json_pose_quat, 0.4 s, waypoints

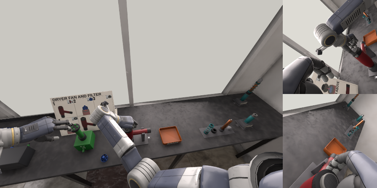R 469 25 192, 0 0 -100, 20 -98 0, 52, tips 16 13 125, 24 81 126, 6 80 126, -10 42 56, -22 42 51. L 397 306 343, 31 -22 -93, -42 84 -34, 50, tips 15 -14 125, 23 -79 125, 6 -80 125, -10 -40 66, -21 -39 59. Base. Camera 115 -9 812, 71 -11 -69, -14 -99 0
{"right": {"position": [0.469, 0.025, 0.192], "rotation": [0.001, 0.995, 0.101, 0.000], "gripper": 0.052, "thumb": [0.016, 0.013, 0.125], "index": [0.024, 0.081, 0.126], "middle": [0.006, 0.080, 0.126], "ring": [-0.010, 0.042, 0.056], "little": [-0.022, 0.042, 0.051]}, "left": {"position": [0.397, 0.306, 0.343], "rotation": [0.127, -0.238, 0.952, -0.146], "gripper": 0.050, "thumb": [0.015, -0.014, 0.125], "index": [0.023, -0.079, 0.125], "middle": [0.006, -0.080, 0.125], "ring": [-0.010, -0.040, 0.066], "little": [-0.021, -0.039, 0.059]}, "base": [0.000, 0.000, 0.000]}

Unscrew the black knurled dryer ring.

{"right": {"position": [0.469, 0.024, 0.193], "rotation": [0.000, 0.872, 0.490, -0.001], "gripper": 0.037, "thumb": [0.017, 0.044, 0.117], "index": [0.022, 0.065, 0.123], "middle": [0.006, 0.064, 0.121], "ring": [-0.011, 0.043, 0.056]}, "left": {"position": [0.396, 0.305, 0.344], "thumb": [0.015, -0.014, 0.124]}}
